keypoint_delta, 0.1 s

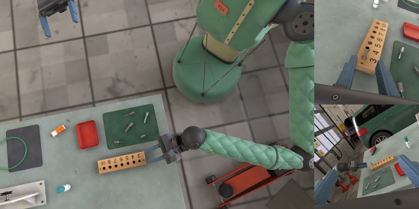R -337 739 442, 30 7 -95, -90 35 -26, 110. L -33 994 -1, -80 50 -32, -38 0 93, 34. Camera 1066, 0 98 21, 100 0 0

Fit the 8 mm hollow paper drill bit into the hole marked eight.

R500500500500500500500500500 L498501499
